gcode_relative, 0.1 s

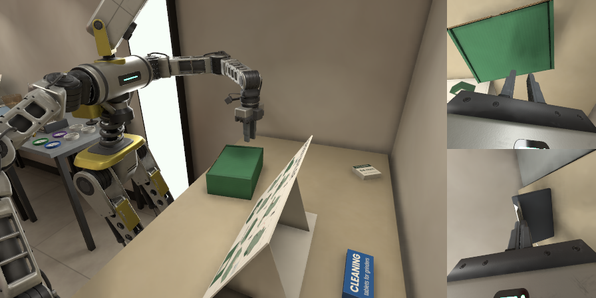R 503 -659 82, 94 -23 -24, -23 3 -97, 0. L 512 103 169, 0 0 -100, 40 92 0, 24. Base. Camera 725 -754 548, -31 84 -43, 94 33 -4

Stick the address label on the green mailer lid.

T1 G91 G1 X-3.3 Y-0.1 Z0.3 A0.0 B0.0 C0.0 S0.0
